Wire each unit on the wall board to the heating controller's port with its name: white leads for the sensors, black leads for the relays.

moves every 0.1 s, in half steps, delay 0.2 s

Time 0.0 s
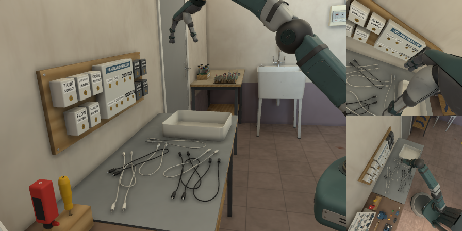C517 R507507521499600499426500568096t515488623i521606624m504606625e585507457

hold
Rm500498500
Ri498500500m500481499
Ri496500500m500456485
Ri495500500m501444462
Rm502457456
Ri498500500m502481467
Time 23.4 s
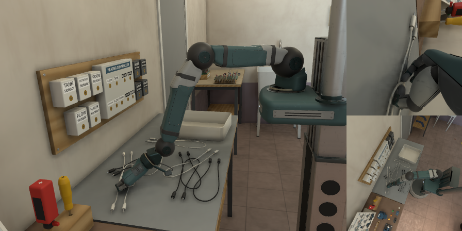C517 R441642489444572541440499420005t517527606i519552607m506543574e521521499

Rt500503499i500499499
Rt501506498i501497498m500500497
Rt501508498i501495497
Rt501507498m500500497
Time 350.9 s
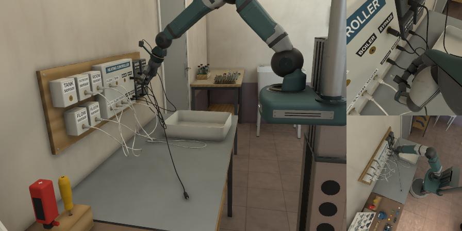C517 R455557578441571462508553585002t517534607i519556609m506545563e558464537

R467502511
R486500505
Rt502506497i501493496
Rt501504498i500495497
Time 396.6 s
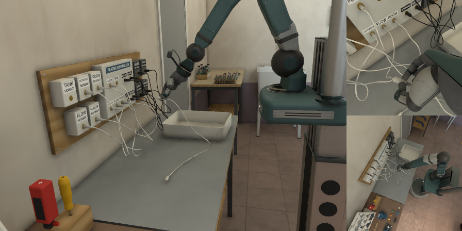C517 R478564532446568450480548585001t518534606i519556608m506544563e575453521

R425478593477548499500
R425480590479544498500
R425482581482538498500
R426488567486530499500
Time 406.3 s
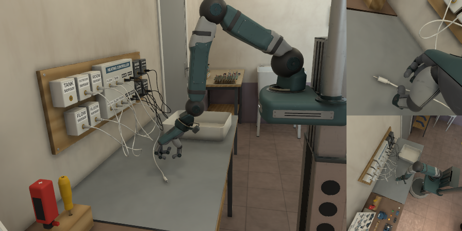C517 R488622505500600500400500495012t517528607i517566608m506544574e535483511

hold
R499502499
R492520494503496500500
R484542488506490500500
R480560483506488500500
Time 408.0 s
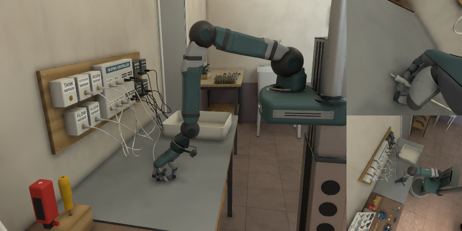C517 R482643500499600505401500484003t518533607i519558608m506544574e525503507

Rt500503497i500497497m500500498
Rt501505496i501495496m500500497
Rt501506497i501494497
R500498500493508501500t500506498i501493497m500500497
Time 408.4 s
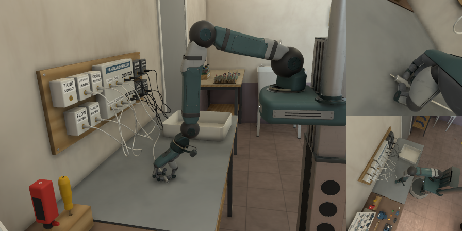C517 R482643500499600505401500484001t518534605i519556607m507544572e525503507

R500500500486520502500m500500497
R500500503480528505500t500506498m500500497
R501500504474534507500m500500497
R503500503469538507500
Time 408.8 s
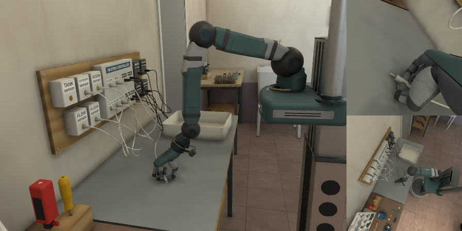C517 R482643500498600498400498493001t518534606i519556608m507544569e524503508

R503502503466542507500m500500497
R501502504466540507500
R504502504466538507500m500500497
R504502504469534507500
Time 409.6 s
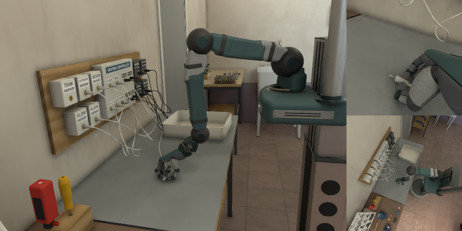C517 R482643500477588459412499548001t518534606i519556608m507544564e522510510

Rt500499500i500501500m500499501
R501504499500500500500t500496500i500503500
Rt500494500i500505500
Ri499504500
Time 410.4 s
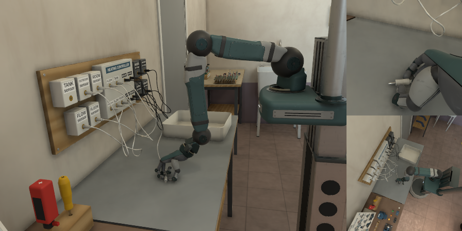C517 R482643500475587457414500551009t518528606i518561607m507544564e522511510

R500500500t500505500
Rt500504500i501495500
Rt500500499i500498499
Rt500502498i501496497m500500499
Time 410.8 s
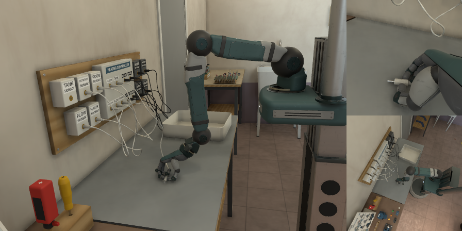C517 R482643500475587457414500551003t518532607i518558608m506543573e522511510

Rt500505497i501494496m500500497
Rt500504498i501496498
Rt500502499i500498500m500500497
Rm500500497
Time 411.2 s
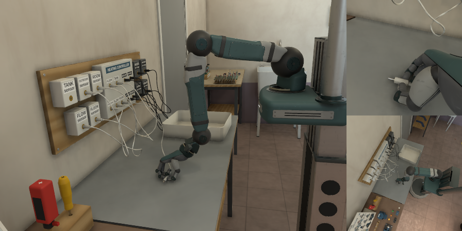C517 R482643500475587457414500551001t518533606i519556607m506544571e522511510

Rm500500497
Rm500500497
hold
Rm500501497
R500496500
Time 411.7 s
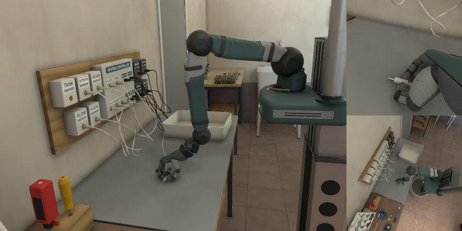C517 R482643500475587457414500551001t518534606i519556608m506544567e522511510

R500488500
R500468500
R501446499
R504424496493506498500
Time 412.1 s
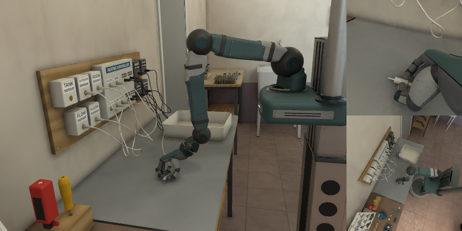C517 R482640500475587457414500551002t518534606i519556608m506545565e523508510

R506406492485512498500
R506392486478520496500
R506386483471526494500t500502499i501496498
R507384480466530493500t500503498m500500499
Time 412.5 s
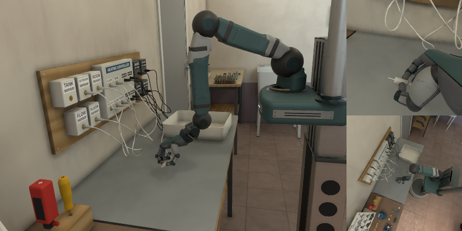C517 R483623498473584452417505556002t518534606i519556608m506545565e528495510

R505384479466530493500t500504498i501495497
R505384479466530493500t500505497i501494497m500500498
R505384479466528493500
R501384477466530493500t500506497i501494497
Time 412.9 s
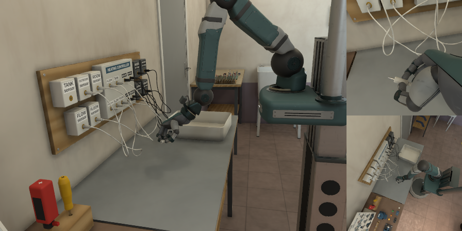C517 R484598494465572440432524569001t518534606i519556608m506545564e544472509

R491388476465532491500t500507497i501492497
R470400473462534488500t500506497i501493497
R443414470461538490500t500505498i501494498
R416438471461540490500t500504498i501495498
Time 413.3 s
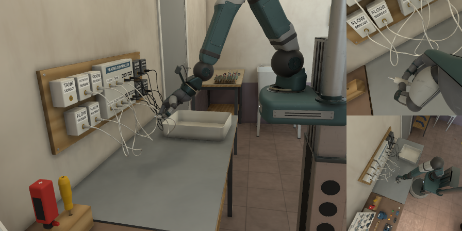C517 R482572489453557433451547574001t518534606i519555608m506545563e566456510

R398460471462540488500t500505497i501494497
R390472471462540488500t500506497
R388476472465540488500t500507496i501493496
R389476474466540490500
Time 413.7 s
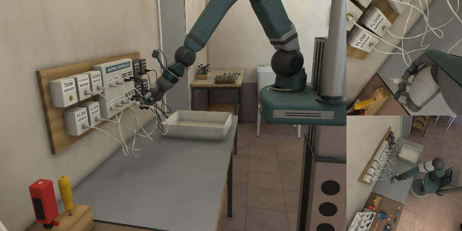C517 R463559483437543435478571567001t518534607i519555608m506545563e568456508

R389478476466540490500
R393482481472536490500
R400486488479528492500
R411492503489518497500
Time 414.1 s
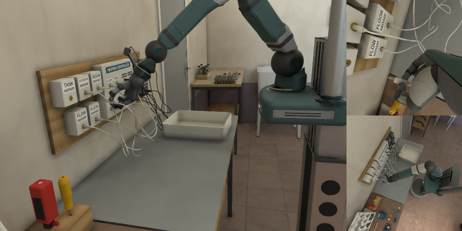C517 R438554478423534446502586550001t518534607i519555608m506545563e555464504

R421498515497508500500
R440500517
R458500514503500500500t500506497i501494497
R480500508t500505497
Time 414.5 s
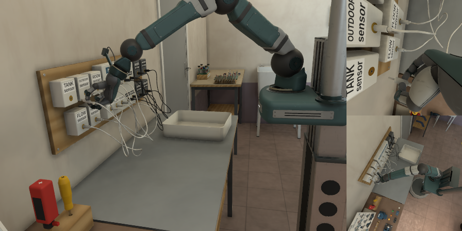C517 R420553478418533453511589544001t518534607i519555608m506545563e542475503

Rt500503498i501497498
R500498503m500500501
hold
Rm500500502
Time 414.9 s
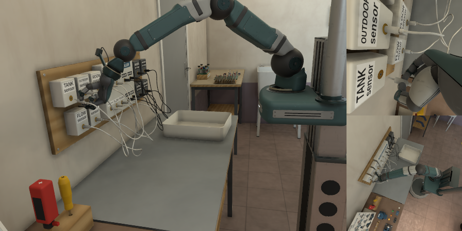C517 R416553480418534453511589545001t518534607i519556608m506545563e539479503

hold
R496498501502500493500
R487496504505500479500
R481496506505500476500
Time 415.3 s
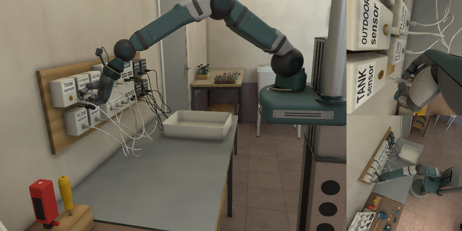C517 R416553480418534453511589545001t518534606i519556608m506545565e539479503

R484498506
R488496505
R491496505500500500500
R494496505500500503500
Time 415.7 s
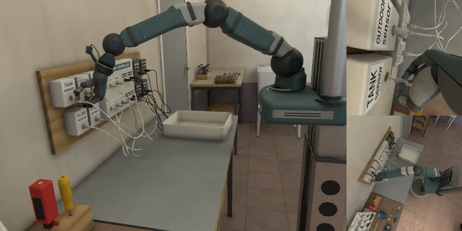C517 R412553481423545454522585547001t518534606i519556608m506545565e534486503

R495496507497502508500i500496498
R498494507494506514500i500496499
R503492506492508515500
R501494504497502508500
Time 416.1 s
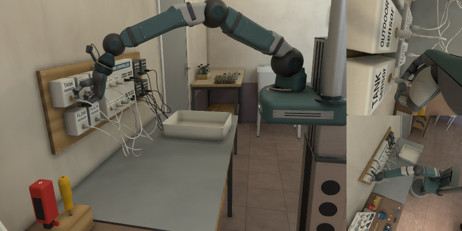C517 R411552482421541455519587546001t518534606i519556608m506545565e534486503

R498498504507492496500i501496498
R497500503510488491500
Ri501495497
R500500500501498499500t501504498i501494497m500500499
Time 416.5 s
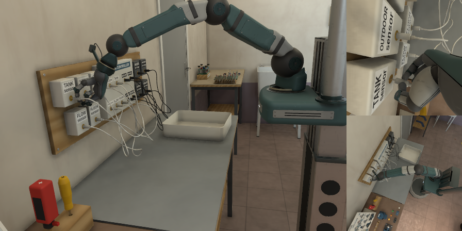C517 R411551483421540454516587547001t518534606i519556609m506545565e535483504

R500500500
Rt500502499i501496498
hold
Rt500505498i501493496m500500501
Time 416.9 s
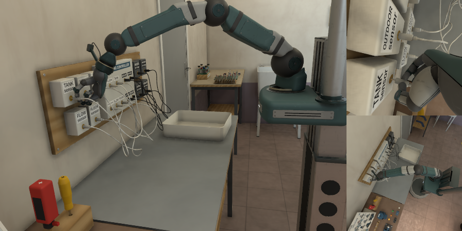C517 R411551483422541453516586549001t518534606i519556608m506545564e535484504

R499498499t501510495i502489493
R496498501t502513493i503487491
R491498502m500500499
R487496504t502516491i504483489
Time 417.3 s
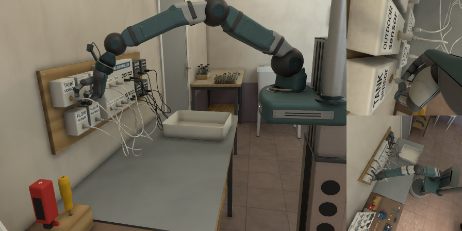C517 R411551483422542453516586549001t518534606i519556608m506545565e534485504

R483496505t502519489i504481487
R483496505t503521487i505479485
R483496505t504523485i506477482m500501499
R478496506t504525483i506475479
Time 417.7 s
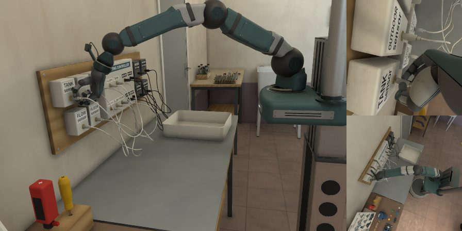C517 R409551483422542453517586549000t517535606i518556609m506545564e533487504

R477496505501500501500t505526482i507474478
R477496505t505526482
R477498505
hold
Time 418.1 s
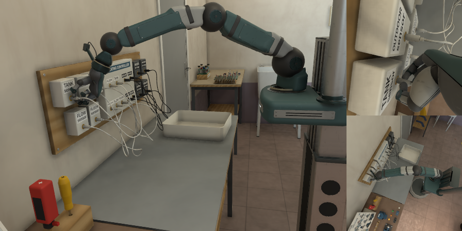C517 R408551484422542454517585549000t516536605i518557609m506545563e532489504

hold
R490498501
R497498497t504520488i505478484
R499498499501498501500t502507496i502491495
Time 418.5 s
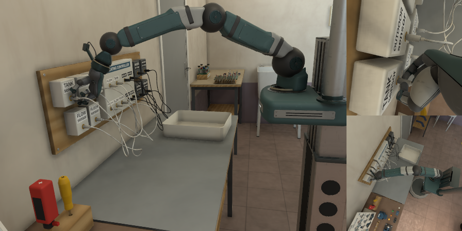C517 R408551484422542454517585549000t515536605i518557609m506545563e531490504

R500496500t500499500i500501500
R517486509500500500500t500497500i500503500
R537476517t499495500i499505500
R566470505t500492501i498510498m500499505
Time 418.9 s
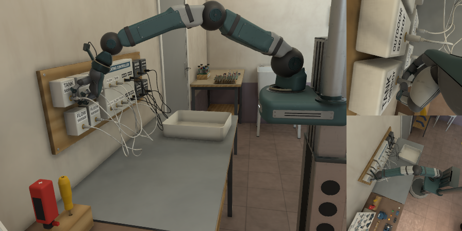C517 R409550485422542454517585549002t516535605i518559610m506545563e534486505

R587468491500496500500t501494501i499508498m500499506
R601466486506488500500i500504499m500500506
R605464494510480499500t502499501m500500506
R605456515520470498500t501500500m500499505
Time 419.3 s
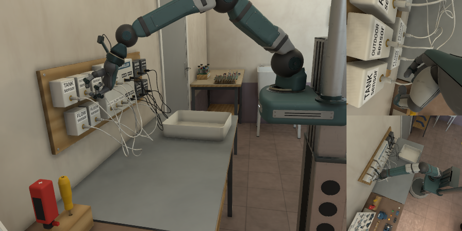C517 R424544484423541452515585550012t516528606i517567608m506544568e543474505

R600452536528460499500m500499504
R594450550534454499500
R589448557536450497500m500500501
R588446561537448496500m500500501
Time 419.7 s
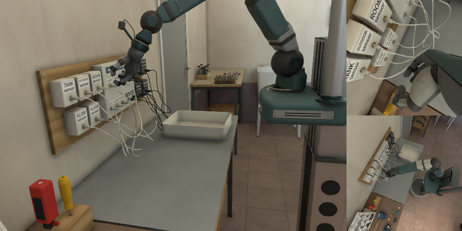C517 R449533490438552441498574567012t517528606i518566608m506544573e567456510

R588448561536448495500
R588448561537448493500
R588446561536448492500
R591444561536448492500
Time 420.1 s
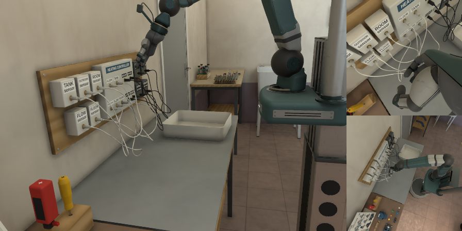C517 R469523502463570439471554579012t517528606i518566608m506544574e586449514

R591444561534446493500
R591446561534446490500
R591448561533448489500
R582452555527454489500
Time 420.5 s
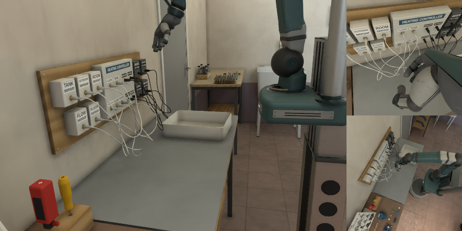C517 R487513514485584447446538575012t517528606i518566608m506544574e599447515

R571456549523458490500
R553466538519468491500
R536476527513478494500
R518488516507488496500
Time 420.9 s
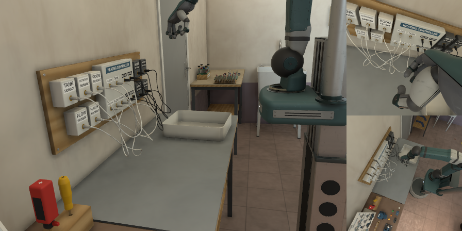C517 R505504525506593463426529561012t517528606i518566608m506544574e612448513

R507496507
hold
hold
hold
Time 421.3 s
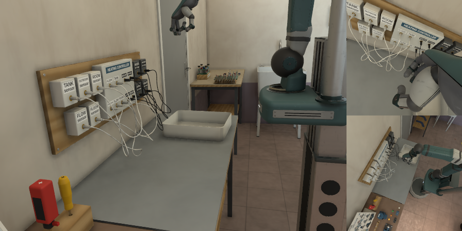C517 R509502527511594468422528556012t517528606i518566608m506544574e615448512

hold
hold
hold
hold
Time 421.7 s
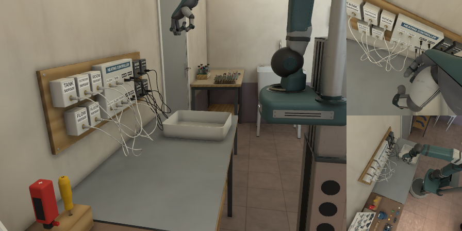C517 R509502527511594468422528556012t517528606i518566608m506544574e615448512

hold
hold
hold
hold
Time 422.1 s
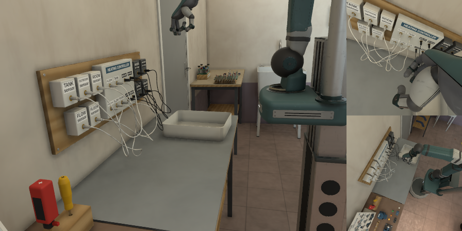C517 R509502527511594468422528556012t517528606i518566608m506544574e615448512

done
